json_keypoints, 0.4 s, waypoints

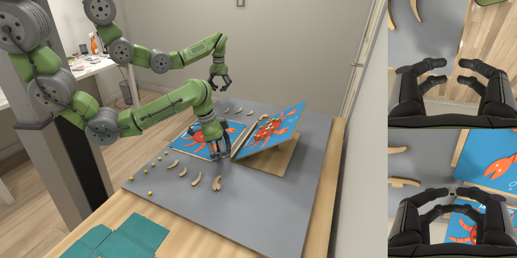R 572 -70 52, 35 -2 -94, 4 100 0, 11, tips 18 -13 130, 18 14 130, -18 6 130, -18 -5 131. L 514 457 74, 1 0 -100, -98 21 -1, 19, tips 18 17 131, 18 -17 131, -18 -17 130, -18 17 130. Base. Camera 606 -741 580, -17 83 -53, 98 16 -6
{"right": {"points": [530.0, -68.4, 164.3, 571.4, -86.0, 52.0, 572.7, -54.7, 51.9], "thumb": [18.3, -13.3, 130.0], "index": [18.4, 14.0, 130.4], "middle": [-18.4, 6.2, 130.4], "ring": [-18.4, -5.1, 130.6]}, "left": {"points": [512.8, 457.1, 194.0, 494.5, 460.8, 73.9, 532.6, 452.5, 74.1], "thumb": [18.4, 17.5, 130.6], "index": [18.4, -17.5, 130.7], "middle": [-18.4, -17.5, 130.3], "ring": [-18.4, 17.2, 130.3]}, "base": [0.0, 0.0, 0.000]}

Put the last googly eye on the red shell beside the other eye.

{"right": {"points": [484.9, 26.8, 163.3, 527.9, 23.1, 50.9, 525.2, 42.9, 50.9], "thumb": [18.3, -7.8, 127.3], "index": [18.4, 5.7, 125.3], "middle": [-18.4, -2.3, 125.1], "ring": [-18.4, 4.4, 125.3]}, "left": {"points": [512.7, 456.8, 194.1, 494.6, 460.6, 74.0, 532.4, 452.4, 74.2], "thumb": [18.4, 16.6, 130.6], "index": [18.4, -17.1, 130.3], "middle": [-18.4, -17.7, 130.4], "ring": [-18.4, 16.4, 130.2]}}
